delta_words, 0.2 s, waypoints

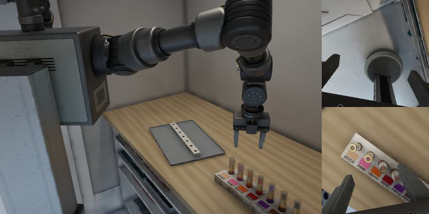R 278 479 801, 4 98 17, 98 0 -21, 70. L -579 240 1362, 0 100 0, 99 0 -11, 110. Camera 675, -2 38 93, 100 5 0

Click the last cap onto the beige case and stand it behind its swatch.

R right 9 up 2 near 13 tipaway 0 L away 1 tipaway 0
